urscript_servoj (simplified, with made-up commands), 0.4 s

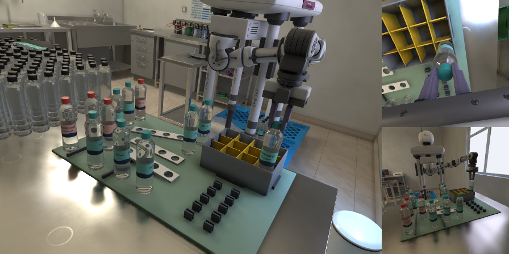R joints -104 104 82 92 -104 -97 0, 532 444 238, 0 0 -100, -19 98 0, 25. Torso joints 616. Base. Camera 1187 700 513, -67 -60 -43, -70 71 11
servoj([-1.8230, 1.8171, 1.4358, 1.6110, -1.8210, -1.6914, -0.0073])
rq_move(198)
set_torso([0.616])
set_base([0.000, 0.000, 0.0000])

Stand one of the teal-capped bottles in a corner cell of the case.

servoj([-1.8268, 1.7683, 1.4773, 1.6411, -1.7782, -1.6537, -0.0189])
rq_move(147)
